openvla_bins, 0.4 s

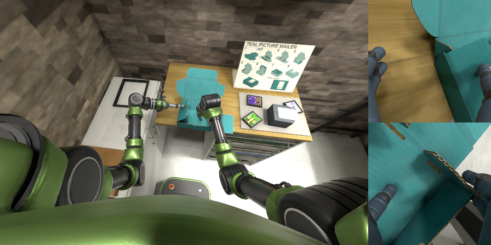R 140 6 871, 26 61 75, 59 51 -63, 94, tips 0 -57 145, 12 53 147, -12 54 146. L -72 -127 874, 51 -23 83, 83 38 -41, 126, tips 0 79 143, 12 -69 147, -12 -69 146. Base. Camera 815, 0 -46 -89

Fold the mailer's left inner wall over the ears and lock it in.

128 128 128 128 128 128 158 128 130 128 128 128 128 128 127 129 143 113 139 138 167 161 246 128 122 130 128 128 128 128 128 128 128 128 128
